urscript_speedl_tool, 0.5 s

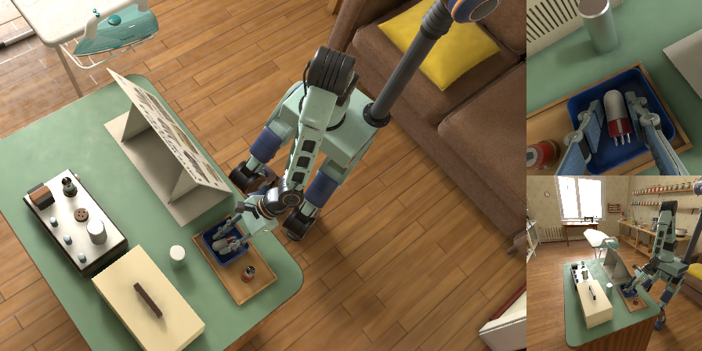R 119 1467 504, -54 80 -25, -42 0 91, 35. Camera 1511, 14 89 44, 99 -16 0

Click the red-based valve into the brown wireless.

speedl(in_tool([0.012, 0.001, -0.037, 0.00, 0.00, 0.00]), a=5)
rq_move(188)
